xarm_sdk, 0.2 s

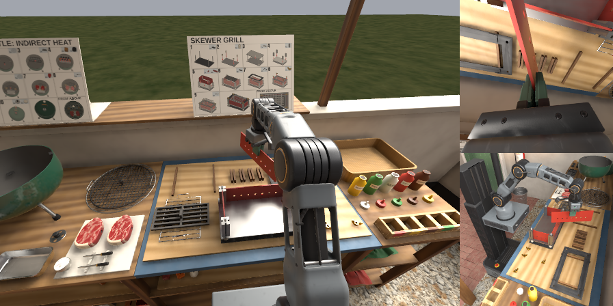R 598 -10 250, 1 -1 -100, -40 92 -1, 3. Base. Camera 25 159 718, 77 -7 -63, -9 -100 0
arm.set_servo_cartesian([597.7, -9.7, 250.5, -179.5, 0.2, -156.3])
arm.set_gripper_position(30)
base.move(0.0, 0.0, 0.0)

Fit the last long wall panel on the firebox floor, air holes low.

arm.set_servo_cartesian([540.9, -6.3, 261.4, -179.8, -0.2, -140.3])
arm.set_gripper_position(1)
